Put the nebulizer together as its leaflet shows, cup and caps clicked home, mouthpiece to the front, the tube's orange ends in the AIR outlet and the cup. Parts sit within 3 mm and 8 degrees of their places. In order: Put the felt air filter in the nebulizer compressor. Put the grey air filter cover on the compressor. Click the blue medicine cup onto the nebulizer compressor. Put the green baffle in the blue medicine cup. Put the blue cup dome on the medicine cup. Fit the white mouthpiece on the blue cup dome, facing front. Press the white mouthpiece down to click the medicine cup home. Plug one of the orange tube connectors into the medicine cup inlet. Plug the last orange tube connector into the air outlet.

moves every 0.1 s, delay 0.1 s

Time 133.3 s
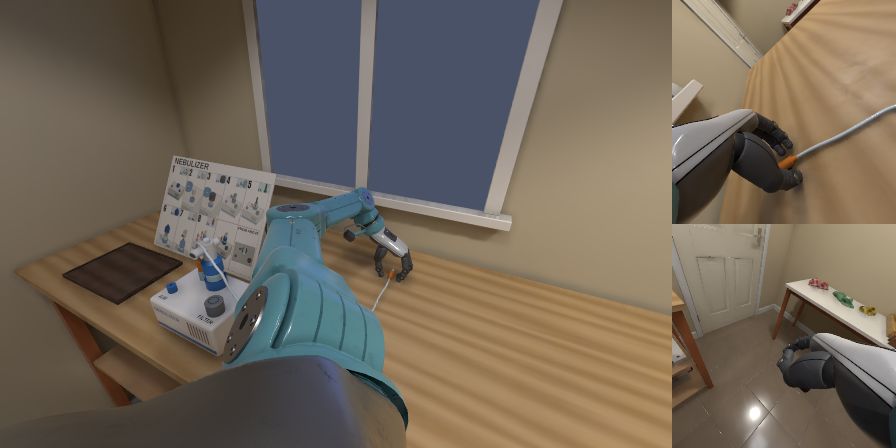C528 R588593124495593537598513482000t533578594i528610621m505540564e497530093 L539624409500600499404500527031t515476625i524430625m507431626e483562359 E585528

Lt500495500i500504500m500506500
Lt500495500i500504500m500506500
Lt500495500i500504500m500506500
Lt500495500i500504500m500506500
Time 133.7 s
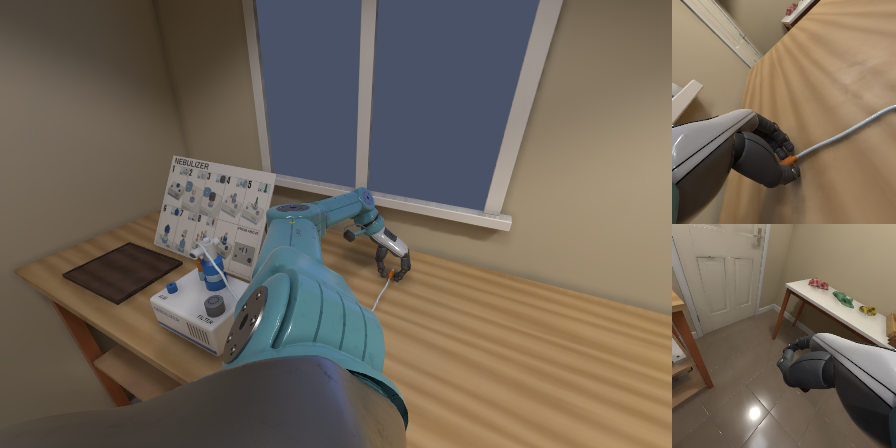C528 R588593124495593537598513482000t533578594i528610621m505540564e497530093 L539624409500600499404500527017t515469625i524435625m507438626e483562359 E585528

Lt500500499i500504500m500501499
Li500505500
Lt500500499i500505500
Li500505500
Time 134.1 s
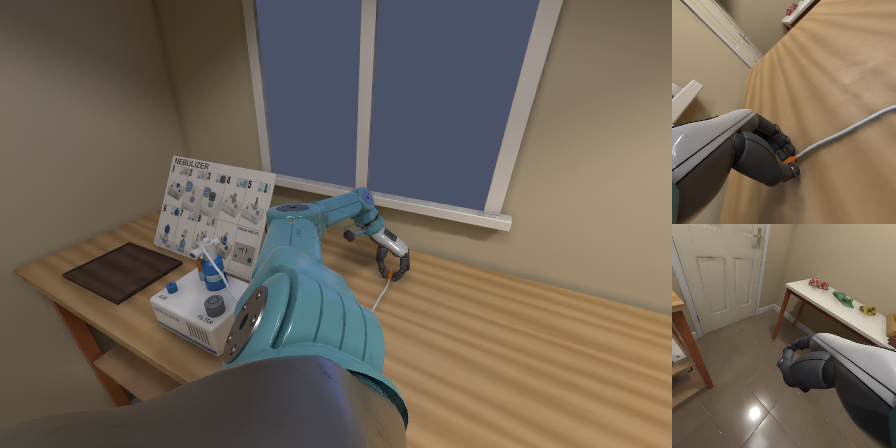C528 R588593124495593537598513482000t533578594i528610621m505540564e497530093 L539624409500600499404500527012t515468624i524440625m507441625e483562359 E585528

Lt500501500i500505500
Li500505500
hold
Lt501491498i499502499m499503499
